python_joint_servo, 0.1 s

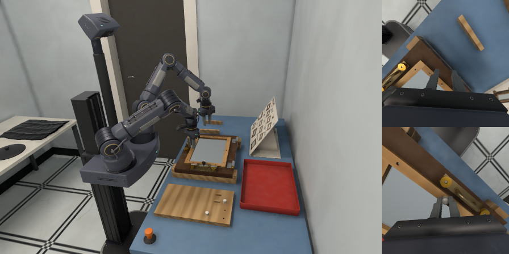R joints -38 76 24 75 -46 56 38, 357 223 96, 0 0 -100, -70 72 0, 16. L joints 44 29 17 99 -36 48 -54, 413 440 153, 1 0 -100, 73 68 1, 31. Torso joints 595. Base. Camera 692 -1090 907, -22 87 -45, 97 22 -5
right.servo_j([-0.666, 1.330, 0.416, 1.317, -0.796, 0.983, 0.662])
right.gripper.move(0.016)
left.servo_j([0.768, 0.505, 0.302, 1.729, -0.623, 0.835, -0.935])
left.gripper.move(0.031)
torso.move(0.595)
base.move(0.000, 0.000, 0.000)

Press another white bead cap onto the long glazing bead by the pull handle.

right.servo_j([-0.666, 1.329, 0.416, 1.320, -0.795, 0.984, 0.662])
right.gripper.move(0.026)
